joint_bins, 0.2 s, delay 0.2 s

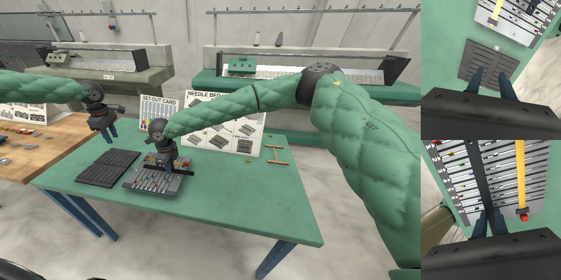R joints 102 -2 -107 103 -82 70 12, 545 287 92, 0 0 -100, 100 0 0, 17. L joints -8 113 -3 118 105 -70 126, 585 573 193, 0 0 -100, -98 -18 0, 36. Torso joints 667. Base. Head 12 37. Camera 147 25 590, 78 16 -60, 20 -98 0

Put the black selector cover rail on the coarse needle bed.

125 121 128 120 128 128 127 0 128 128 128 128 128 128 128 83 128 128 128 128 128 128
